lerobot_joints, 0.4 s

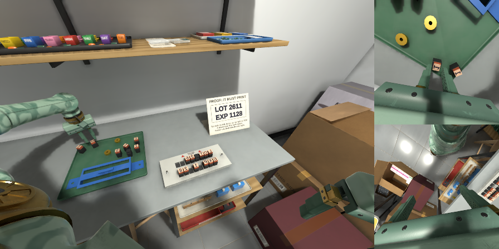R joints 109 55 -80 138 -114 121 -137, 328 -199 1057, -1 0 -100, 0 100 0, 110. L joints 41 89 -52 67 122 -85 68, 345 689 869, 0 0 -100, -92 40 0, 26. Torso joints 298. Base. Head 26 40. Camera 158 37 1343, 69 33 -64, 43 -90 0
{"right_j1.pos": 108.9, "right_j2.pos": 54.6, "right_j3.pos": -80.0, "right_j4.pos": 137.6, "right_j5.pos": -113.7, "right_j6.pos": 121.2, "right_j7.pos": -136.8, "right_grip.pos": 100, "left_j1.pos": 41.0, "left_j2.pos": 89.2, "left_j3.pos": -51.8, "left_j4.pos": 67.1, "left_j5.pos": 122.2, "left_j6.pos": -85.2, "left_j7.pos": 67.6, "left_grip.pos": 23, "t1.pos": 298.3, "forward.pos": 0.0, "left.pos": 0.0, "turn_left.pos": 0.0, "pan.pos": 25.7, "tilt.pos": 40.1}

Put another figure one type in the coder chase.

{"right_j1.pos": 108.9, "right_j2.pos": 54.6, "right_j3.pos": -80.0, "right_j4.pos": 137.6, "right_j5.pos": -113.7, "right_j6.pos": 121.2, "right_j7.pos": -136.9, "right_grip.pos": 100, "left_j1.pos": 40.0, "left_j2.pos": 87.5, "left_j3.pos": -52.5, "left_j4.pos": 65.9, "left_j5.pos": 120.5, "left_j6.pos": -82.7, "left_j7.pos": 66.7, "left_grip.pos": 23, "t1.pos": 298.2, "forward.pos": 0.0, "left.pos": 0.0, "turn_left.pos": 0.0, "pan.pos": 25.6, "tilt.pos": 40.1}
